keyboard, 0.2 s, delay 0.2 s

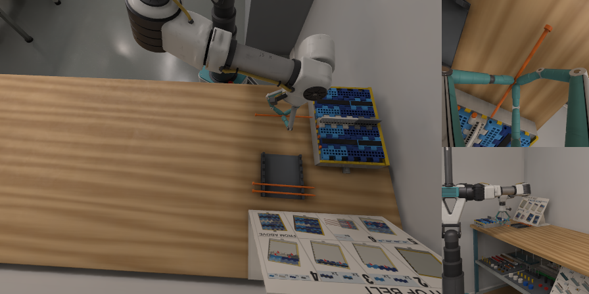R 217 659 347, 0 100 -1, 6 1 100, 5, tips 0 -10 167, 7 5 166, -7 5 166. Base. Camera 682, 0 94 34, 100 0 0

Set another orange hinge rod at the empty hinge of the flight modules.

> w1 x2
